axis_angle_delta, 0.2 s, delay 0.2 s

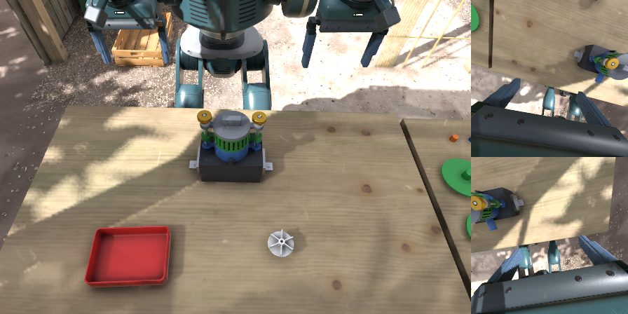R 374 -183 244, 0 0 -100, 0 -100 0, 110. L 420 217 264, 0 0 -100, 0 -100 0, 110. Base. Camera 918 -12 640, -58 4 -81, 4 100 2

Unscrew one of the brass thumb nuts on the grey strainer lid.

right position: 0.0 0.0 0.0
left position: 0.0 0.0 0.0
base: 7.8 1.9 -2.4
